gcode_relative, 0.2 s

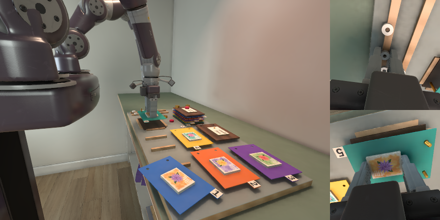R 351 115 71, 1 0 -100, 1 100 0, 58. L 384 308 38, 0 0 -100, -1 -100 0, 17. Base. Camera 185 -514 261, 33 91 -26, 94 -34 3

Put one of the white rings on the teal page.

T1 G91 G1 X-0.4 Y-0.4 Z-13.6 A0.0 B0.0 C0.0 S55.0
T2 G91 G1 X0.0 Y0.0 Z0.0 A0.0 B0.0 C0.0 S13.8
